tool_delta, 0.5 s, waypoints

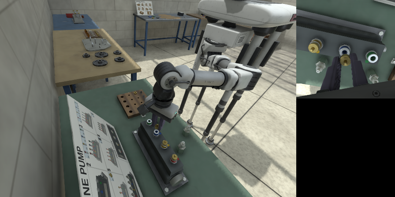R 71 427 354, 0 100 0, -80 0 59, 18. Base. Camera 596, 5 64 77, 100 -8 0

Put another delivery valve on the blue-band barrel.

R501499510500500500490
